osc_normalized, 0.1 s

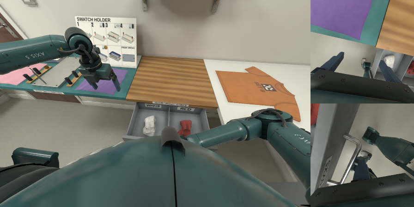R 192 -51 750, -4 0 -100, -76 -64 4, 0. L 440 282 945, 10 0 -100, 0 -100 0, 105. Base. Camera 104 9 1282, 62 8 -78, 12 -99 0

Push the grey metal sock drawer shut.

[0.005, 0.006, 0.005, 0.000, 0.000, 0.000, 0.99, 0.000, 0.000, 0.000, 0.000, 0.000, 0.000, -0.91, 0.000, 0.000, 0.000]
